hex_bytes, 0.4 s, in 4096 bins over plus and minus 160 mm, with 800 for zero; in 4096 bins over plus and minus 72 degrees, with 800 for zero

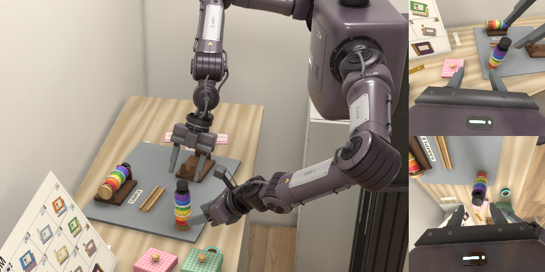R -45 986 1494, -26 91 -33, 94 17 -28, 59. L -7 1035 1377, -68 60 41, 52 0 86, 58. Base. Camera 1171, 0 50 86, 100 -1 0

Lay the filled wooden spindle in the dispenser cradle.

8658287B88DF70745475988D53255788975578A784800800800
